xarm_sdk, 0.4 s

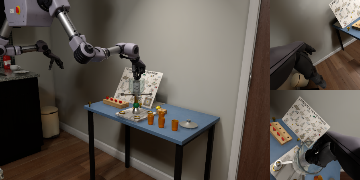R 493 -430 273, 0 1 -100, 97 22 0, 19, tips 14 27 124, 22 61 126, 5 61 126, -11 40 63, -27 37 57. L 346 344 270, 0 0 -100, -100 0 0, 96, tips 15 12 123, 26 -105 124, 5 -106 125, -16 -106 122, -40 -102 103. Base. Camera -673 -1414 562, 74 63 -24, 65 -76 1
right.set_servo_cartesian([493.0, -430.2, 272.7, -179.8, -0.4, 102.9])
right.set_gripper_position(166)
right.move_thumb(13.8, 27.3, 124.2)
right.move_index(21.6, 60.7, 125.7)
right.move_middle(5.0, 61.3, 125.5)
right.move_ring(-11.4, 40.0, 62.8)
right.move_little(-27.1, 37.4, 56.8)
left.set_servo_cartesian([345.8, 343.7, 269.5, 180.0, 0.0, -90.0])
left.set_gripper_position(850)
left.move_thumb(15.0, 12.0, 123.1)
left.move_index(25.9, -105.4, 124.4)
left.move_middle(5.0, -106.2, 125.3)
left.move_ring(-16.1, -106.3, 121.7)
left.move_little(-39.7, -102.0, 103.2)
base.move(0.0, 0.0, 0.0)

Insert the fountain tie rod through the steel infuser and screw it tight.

right.set_servo_cartesian([492.8, -431.3, 272.7, -179.8, 0.1, 70.8])
right.set_gripper_position(36)
right.move_thumb(18.7, 57.3, 112.2)
right.move_index(20.6, 42.6, 118.7)
right.move_middle(5.0, 45.3, 117.6)
right.move_ring(-11.4, 41.0, 57.9)
right.move_little(-27.1, 37.4, 53.8)
base.move(0.1, -0.2, 0.0)
